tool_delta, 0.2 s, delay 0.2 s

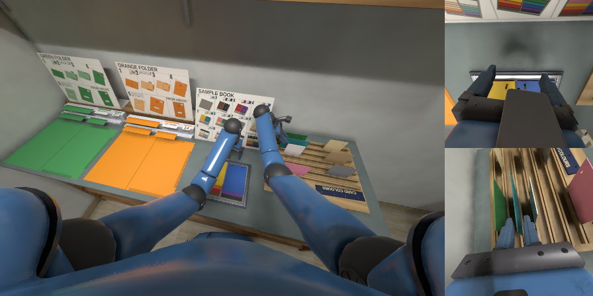R 342 628 511, 70 69 -17, -23 0 -97, 22. L 47 668 445, 2 100 8, 91 2 -41, 94. Base. Camera 731, 0 81 58, 100 0 0

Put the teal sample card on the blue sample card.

R500500500500500500478 L500500500 B500500500
